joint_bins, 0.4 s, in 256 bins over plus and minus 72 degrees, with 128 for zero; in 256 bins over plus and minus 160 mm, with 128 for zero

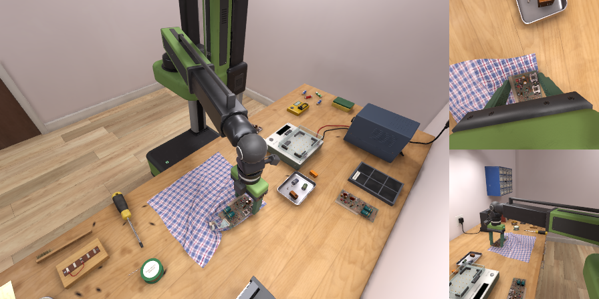R joints -68 252 4 -91 74, 318 718 25, -7 0 -100, 10 100 0, 70. Torso joints 540. Camera 654 931 646, -51 -49 -70, -71 70 3

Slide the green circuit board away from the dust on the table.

128 128 128 128 128 140 125
